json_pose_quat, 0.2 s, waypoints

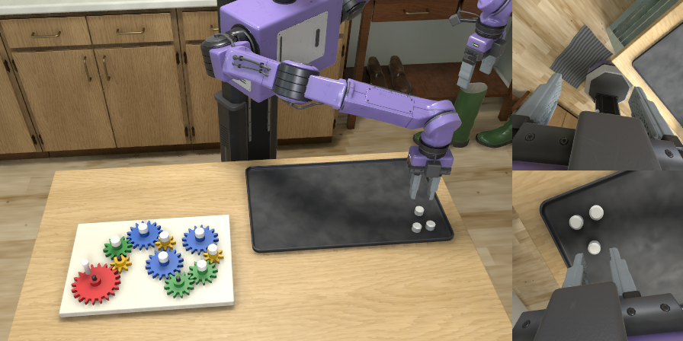R 645 -76 949, 9 -10 -99, -70 -71 1, 33. L 556 212 1124, 0 0 -100, 0 -100 0, 94. Base. Camera 1094 -1007 1912, -55 48 -68, 66 75 -1
{"right": {"position": [0.645, -0.076, 0.949], "rotation": [0.031, 0.923, -0.378, 0.060], "gripper": 0.033}, "left": {"position": [0.556, 0.212, 1.124], "rotation": [0.000, 1.000, 0.000, 0.000], "gripper": 0.094}, "base": [0.000, 0.000, 0.000]}

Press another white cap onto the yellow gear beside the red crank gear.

{"right": {"position": [0.650, -0.069, 0.921], "rotation": [0.027, 0.924, -0.377, 0.064]}, "left": {"position": [0.556, 0.211, 1.125]}}
